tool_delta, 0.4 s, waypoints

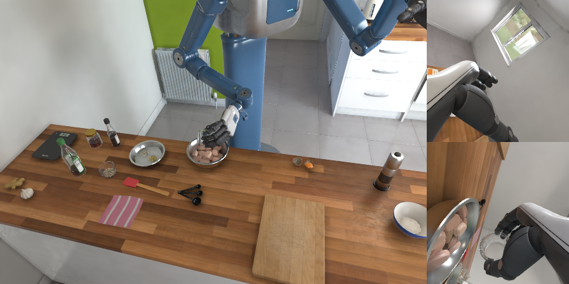R -100 912 1005, -92 36 -16, 16 -2 -99, 71, tips 22 20 176, 30 113 178, 6 112 178, -17 106 173, -39 108 155. L 617 365 836, -60 17 -78, -80 -21 57, 136, tips 21 15 175, 30 -148 177, 6 -149 178, -18 -150 173, -40 -147 146. Camera 1064, -5 68 73, 100 7 0

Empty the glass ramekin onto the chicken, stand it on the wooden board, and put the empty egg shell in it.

R499522500507534505485t500519497i500489499m500493499r500500500l500500500 L500500500
